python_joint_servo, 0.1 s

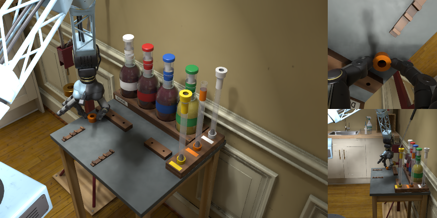R joints -3 57 20 102 -33 27 -66, 684 213 29, -1 4 -100, -34 94 4, 32, tips 0 -30 176, 30 124 158, 0 25 178, -30 124 157. Torso joints 556. Camera -108 -548 935, 68 37 -63, 49 -87 1
arm.servo_j([-0.046, 0.991, 0.349, 1.773, -0.575, 0.469, -1.156])
arm.gripper.move(0.032)
arm.move_thumb(0.000, -0.030, 0.176)
arm.move_index(0.030, 0.124, 0.158)
arm.move_middle(0.000, 0.025, 0.178)
arm.move_ring(-0.030, 0.124, 0.157)
torso.move(0.556)

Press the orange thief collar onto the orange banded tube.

arm.servo_j([-0.034, 0.969, 0.357, 1.789, -0.571, 0.477, -1.163])
arm.gripper.move(0.014)
arm.move_thumb(0.000, 0.003, 0.161)
arm.move_index(0.030, 0.116, 0.165)
arm.move_middle(0.000, -0.021, 0.153)
arm.move_ring(-0.030, 0.115, 0.164)
